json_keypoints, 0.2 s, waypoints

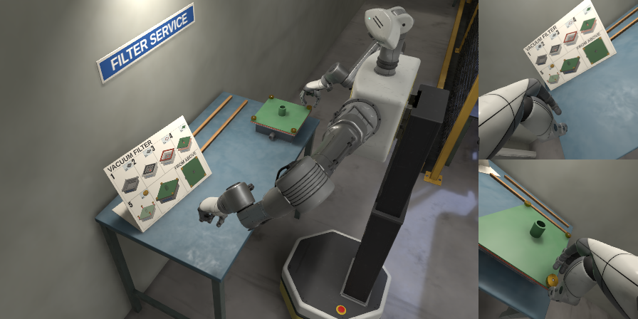R 399 -421 118, 0 -2 -100, 100 -1 0, 36, tips 14 24 134, 25 76 135, 7 76 135, -11 44 71. L 421 503 174, 0 0 -100, -100 0 0, 9, tips 16 -33 134, 16 -69 135, 7 -47 80, -11 -44 71. Base. Camera -50 1210 1250, 34 -65 -68, -88 -47 0
{"right": {"points": [399.5, -418.9, 238.2, 371.5, -420.7, 118.2, 427.1, -421.0, 118.1], "thumb": [14.3, 24.4, 134.1], "index": [25.4, 76.2, 135.2], "middle": [6.7, 76.2, 135.4], "ring": [-10.6, 43.6, 71.1]}, "left": {"points": [421.6, 503.6, 293.7, 406.6, 503.1, 173.8, 435.9, 503.0, 173.7], "thumb": [15.6, -32.5, 134.0], "index": [16.4, -68.6, 135.2], "middle": [6.7, -47.3, 80.1], "ring": [-11.0, -43.5, 71.2]}, "base": [0.0, 0.0, 0.000]}

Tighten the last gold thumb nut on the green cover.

{"right": {"points": [399.7, -421.9, 238.5, 375.5, -435.9, 118.5, 423.3, -407.5, 118.4], "thumb": [13.9, 24.6, 134.1], "ring": [-10.6, 43.6, 71.2]}, "left": {"points": [421.6, 503.6, 293.8, 406.7, 503.1, 173.8, 435.9, 503.0, 173.7], "thumb": [15.4, -32.5, 134.0], "index": [16.2, -69.4, 135.0], "middle": [7.0, -47.6, 80.0], "ring": [-11.0, -44.2, 70.8]}, "base": [0.0, 0.0, -0.001]}
